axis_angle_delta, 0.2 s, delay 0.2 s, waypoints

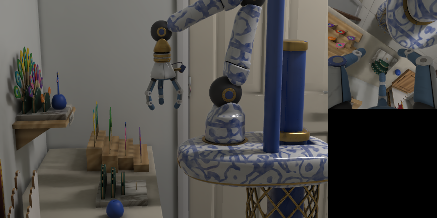R 273 -31 1071, -2 -1 -100, -6 100 -1, 82, tips 0 -52 147, 42 24 147, -41 24 147. Base. Camera 394 1620 1394, -7 -98 -20, -100 8 -1

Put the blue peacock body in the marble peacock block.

position: 2.4 4.0 -2.9; rotation: 0.20 -0.25 -0.95 3.8; gripper: 9.0; thumb: 0.0 -0.2 0.0; index: 0.5 0.3 0.0; middle: -0.4 0.3 0.0
base: 0.0 0.0 0.0
